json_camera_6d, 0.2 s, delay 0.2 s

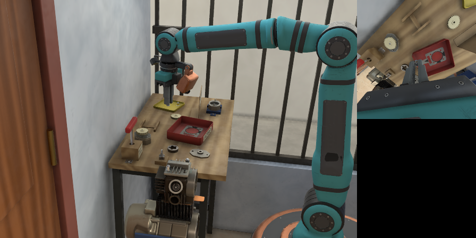R -38 -69 1477, -3 90 43, 56 -34 76, 9. Base. Camera 712, 3 -91 -42
{"arm": {"position": [-0.038, -0.069, 1.477], "rotation": [-0.831, -0.259, 0.492, 0.555, -0.341, 0.759], "gripper": 0.009}, "base": [0.000, 0.000, 0.000]}

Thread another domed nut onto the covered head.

{"arm": {"position": [-0.017, -0.022, 1.342], "rotation": [-0.944, -0.165, 0.285, 0.328, -0.391, 0.860], "gripper": 0.000}, "base": [0.000, 0.000, 0.000]}
